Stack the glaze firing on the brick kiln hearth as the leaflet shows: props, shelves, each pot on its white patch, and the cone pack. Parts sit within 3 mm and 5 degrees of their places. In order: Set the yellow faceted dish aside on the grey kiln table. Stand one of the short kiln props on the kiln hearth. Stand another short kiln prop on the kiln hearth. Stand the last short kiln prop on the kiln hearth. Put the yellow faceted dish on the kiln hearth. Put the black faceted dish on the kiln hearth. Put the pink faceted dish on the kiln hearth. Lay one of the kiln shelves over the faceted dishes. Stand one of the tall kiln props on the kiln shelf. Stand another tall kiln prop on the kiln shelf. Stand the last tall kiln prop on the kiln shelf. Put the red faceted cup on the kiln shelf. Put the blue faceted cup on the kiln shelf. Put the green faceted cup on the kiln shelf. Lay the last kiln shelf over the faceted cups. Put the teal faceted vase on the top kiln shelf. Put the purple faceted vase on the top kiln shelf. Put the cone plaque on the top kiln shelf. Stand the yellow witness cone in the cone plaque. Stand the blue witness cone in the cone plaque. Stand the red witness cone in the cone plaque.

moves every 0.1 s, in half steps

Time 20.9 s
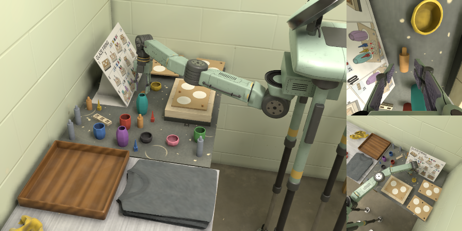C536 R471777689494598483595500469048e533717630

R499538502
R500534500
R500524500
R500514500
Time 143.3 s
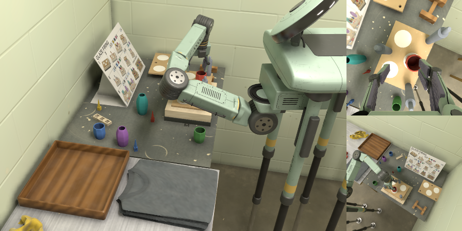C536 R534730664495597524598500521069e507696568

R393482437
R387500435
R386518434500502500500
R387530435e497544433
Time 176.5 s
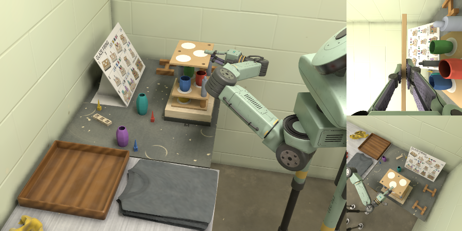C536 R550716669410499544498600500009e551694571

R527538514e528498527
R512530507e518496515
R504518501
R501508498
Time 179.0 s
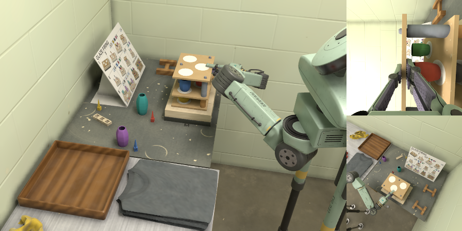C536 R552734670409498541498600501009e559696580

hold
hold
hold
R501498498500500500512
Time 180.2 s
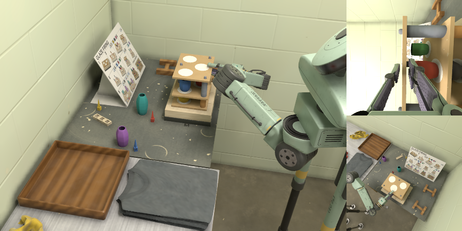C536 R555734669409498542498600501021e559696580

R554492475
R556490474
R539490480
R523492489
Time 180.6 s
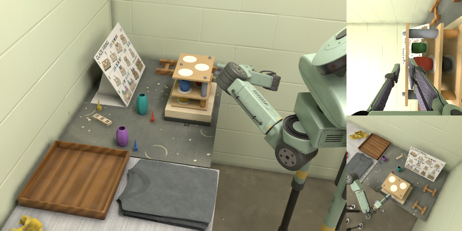C536 R565732664409498542498600501021e562694581

hold
hold
hold
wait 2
R499502502
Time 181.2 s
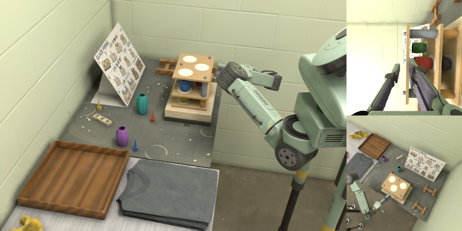C536 R565731664409498541498600501021e563694582

hold
hold
hold
R500488500500500500540
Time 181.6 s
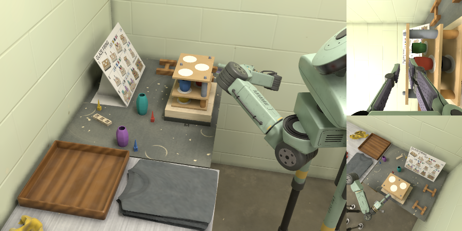C536 R565732665409498541498600501021e563694582

R500474500501500498540
R496452499500498496540
R487434500498498493540
R463422497499496487540
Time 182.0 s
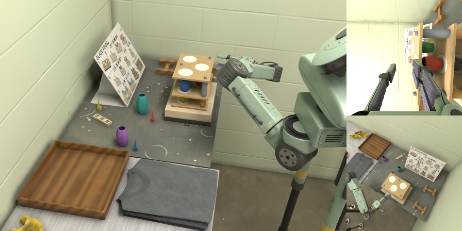C536 R563720664409502540502600500045e562689579

R434424495500492477534
R405444493499488463500
R388464491499486455500
R376486490502484448500
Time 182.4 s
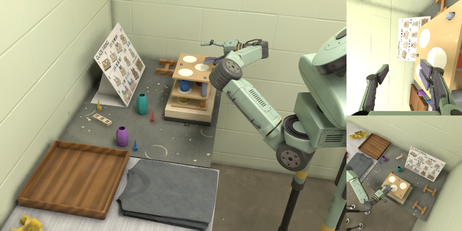C536 R542709663409528532530595502074e554683567

R376502490506484444500
R378506489507482445500
R377504487510482444500
R378506485514484445500
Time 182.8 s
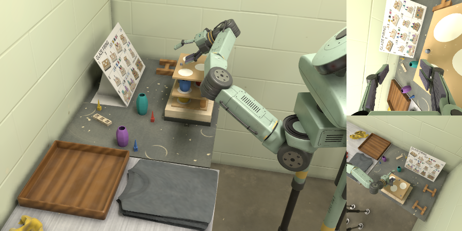C536 R516710660425562523566574514074e545688559

R378512483516484446500
R383530482519482449500
R388548485523482449500
R394564487525482450500
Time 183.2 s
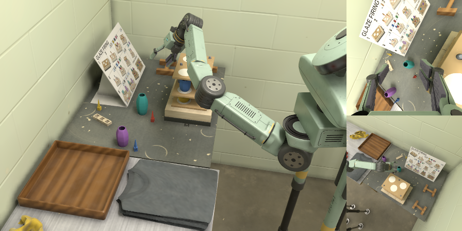C536 R491718657451583526586540532074e540696557

R402572487526484452500
R414578490525484460500
R429584491523486466500
R456588497517490476500
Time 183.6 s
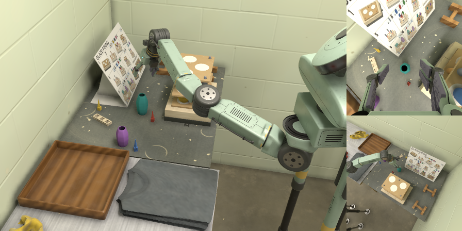C536 R474735654474589537589507546074e537706559

R479590499512494485500
R496580500507496492500
R500570500504498495500
R502546501
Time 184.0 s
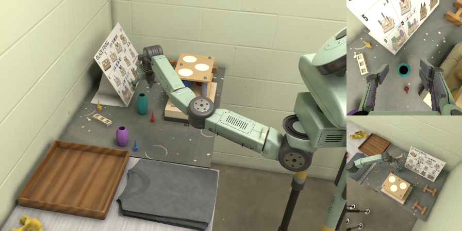C536 R473751654478589541588499548074e533716555

R502526501
R500512500
hold
hold
hold
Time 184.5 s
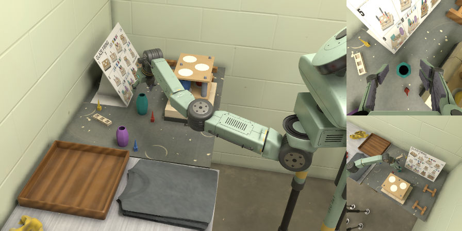C536 R473754654478589541588500548074e532719554

R502508501
R500522500
R499542497
R497556497
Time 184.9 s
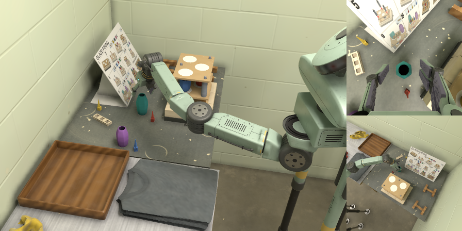C536 R473760654478589541588500548074e532721553

R498564499
R498558499
R500550500e498534493
R500538500e500526494
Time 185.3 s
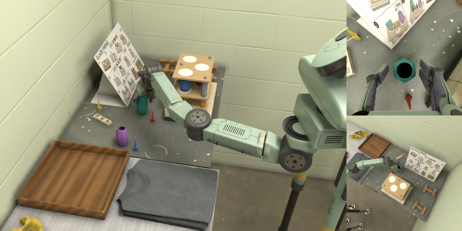C536 R473772654478589541588500548074e531728551

R500524500e502518494
R500510500
hold
R500504500
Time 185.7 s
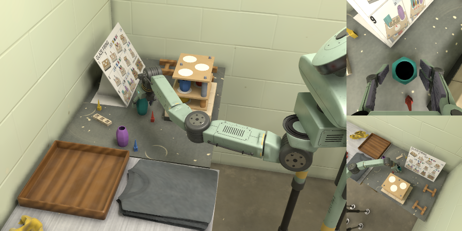C536 R473774654478589541588499548074e531730551

hold
hold
R500500500500500500473
hold
hold
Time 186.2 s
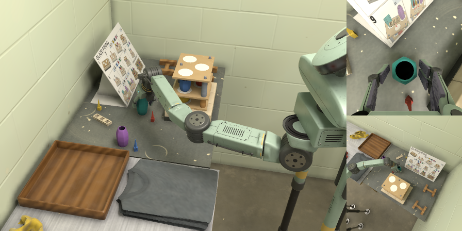C536 R473774654478589541588500548070e531731551

hold
hold
hold
hold
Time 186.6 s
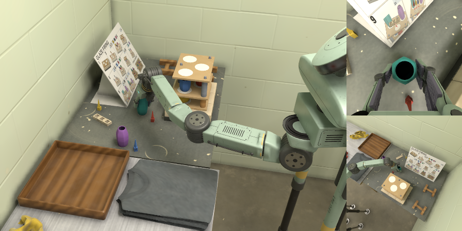C536 R473774654478589541588500548053e531731551

hold
R500492500500500500491
R502482501
R502458501
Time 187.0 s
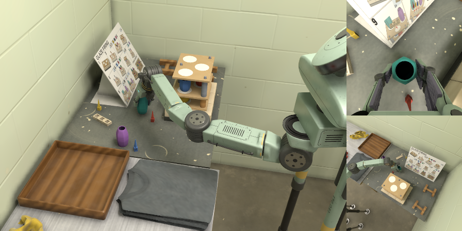C536 R473772654478589541588499548053e531730551

R500430500
R506404500
R522388499500504500500
R539380499500510500500
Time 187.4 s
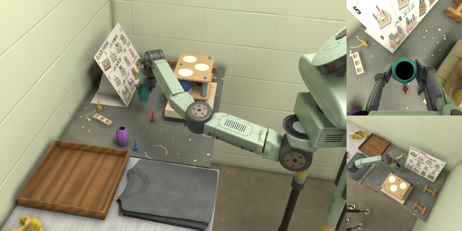C536 R476751654479588542589499546052e531720552

R549380499500516500500
R558384500500520500500
R562382499500524500500
R566388499500522500500
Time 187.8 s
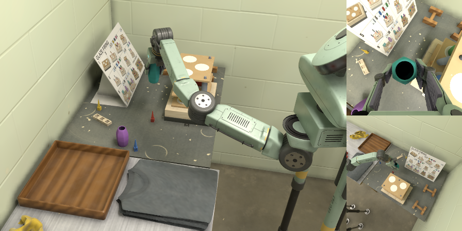C536 R488726654485588544595500532052e533708551

R572394501501516498500
R583406505499510497500
R597424508
R604448508e506482500
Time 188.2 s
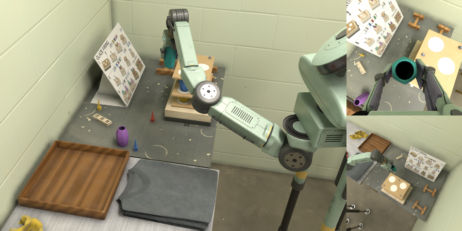C536 R508707655488589545596499527052e536697551

R600470507
R576496507500500500500
R556514506
R533522504
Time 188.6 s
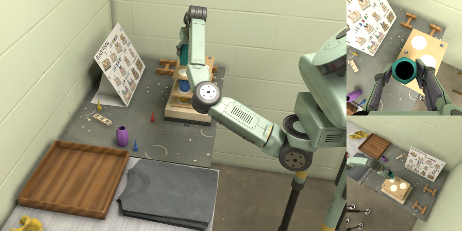C536 R523707656488588545596500527052e535697550

R513522500
R503516499
R500510500
hold
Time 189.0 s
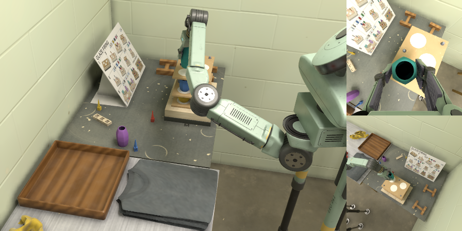C536 R524710656488589545596500527052e534699550

hold
hold
R498506499
R497514501
R497524501
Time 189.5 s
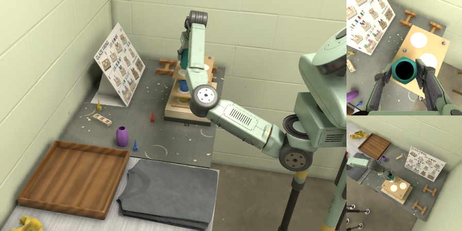C536 R523712656488589545596499527052e534700549

R500528500
R500524500
R498520499
R498514499
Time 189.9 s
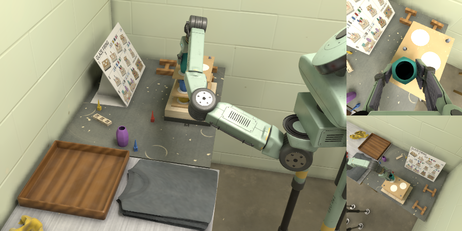C536 R523717656488589545596500527052e533703548

R500508500
hold
hold
R500500500501500498518
hold
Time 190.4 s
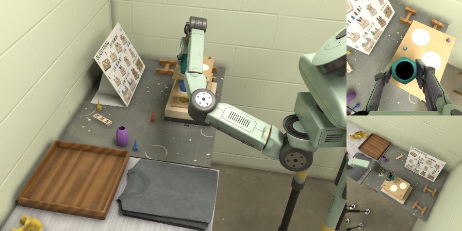C536 R523717656488588545596499527053e532704548

R498500499500500500500
hold
R500500500
hold
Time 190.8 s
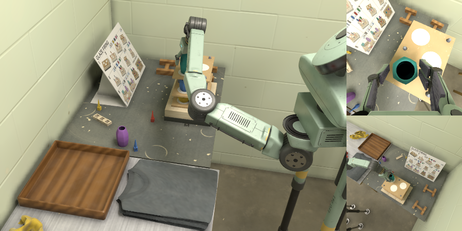C536 R523717656488588545596499527071e532704548

R500494500
R500482500
R500460500
R498436499
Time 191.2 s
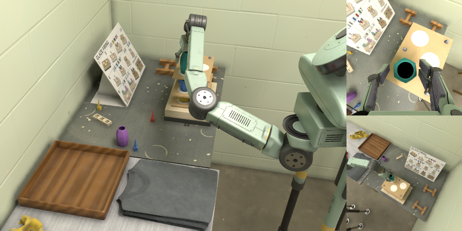C536 R523713656488589545596499527071e533701549

R491422490
R479416477
R460430458498498499500
R444460439496496499500
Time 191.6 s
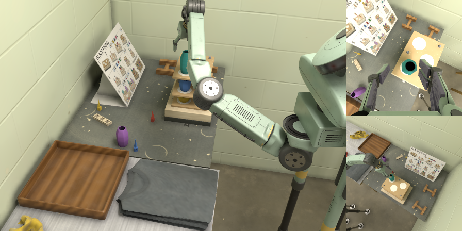C536 R519697651489589545596499527071e537692549

R430492425494492500500e482502457
R422520416490490498500
R418542415489488496500
R420554422487488495500
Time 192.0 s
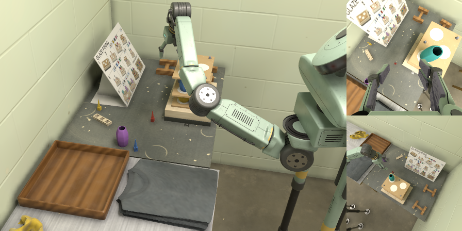C536 R503699634487591538594499533071e532693539

R421566426487486495500
R423574431487486495500
R424582436487486495500
R424584440487486495500
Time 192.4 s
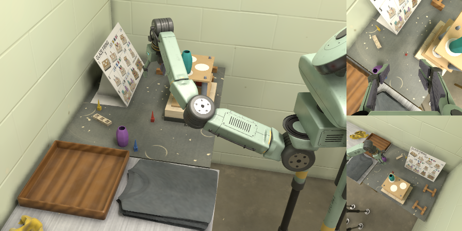C536 R486715619487595528590499543071e528700530

R427586443489490496500
R429584444492492497500
R427584443494494498500
R427584443
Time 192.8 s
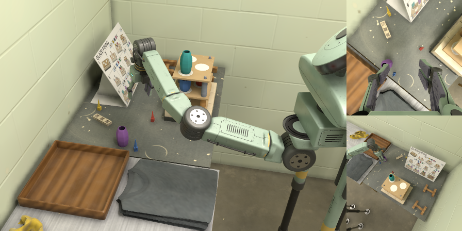C536 R470733607489597522587499548071e525708525

R431584445
R436578449e491546478
R447570459
R462562471
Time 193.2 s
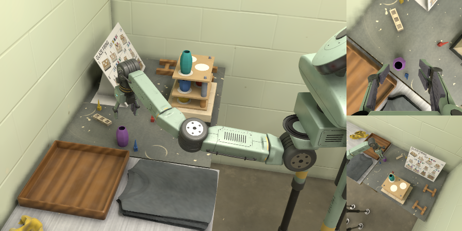C536 R457750596489597521587499549071e523717521

R480546486
R492532493
R500518500
R500508500
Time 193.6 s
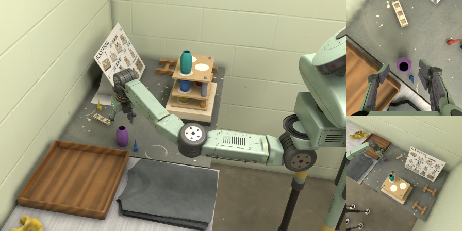C536 R454758594489597521587500549071e523721519

R500502500
hold
hold
R500508500500500500504
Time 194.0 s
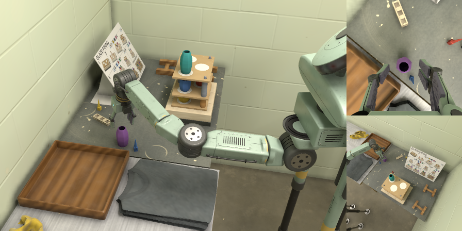C536 R454758594489597521587500549071e523721519

R500520500
R500538500
R498550499
R498556499
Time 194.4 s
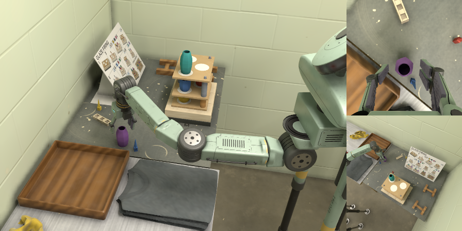C536 R454767594489597521587500549075e523725518

R500552500
R502542501
R500532500
R500522500
